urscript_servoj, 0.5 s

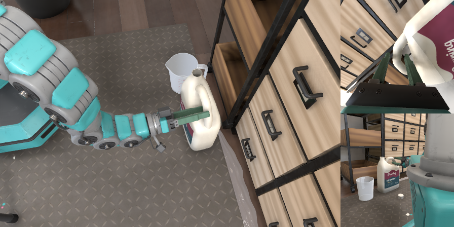R joints 2 25 -6 27 -40 -32 -43, 697 279 257, 64 77 0, -56 47 -68, 41. Torso joints 100. Camera 815 -47 917, -27 36 -89, 82 58 -1
servoj([0.0301, 0.4438, -0.1081, 0.4686, -0.7013, -0.5534, -0.7566])
rq_move(126)
set_torso([0.100])

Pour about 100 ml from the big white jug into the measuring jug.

servoj([-0.0099, 0.4480, -0.0989, 0.4535, -0.6745, -0.5392, -0.7284])
